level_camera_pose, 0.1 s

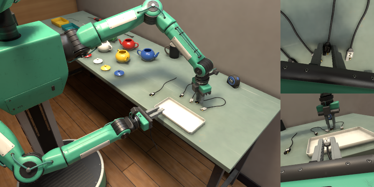R 90 699 741, 84 -1 54, 54 1 -84, 16. L 323 739 871, 10 99 4, 33 0 -95, 23. Camera 759, 0 63 78, 100 0 0
R522675435584499554554501416016 L581685468510599504533500405023

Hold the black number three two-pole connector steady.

R522675435584499554554501416000 L581686468510599504533500405023
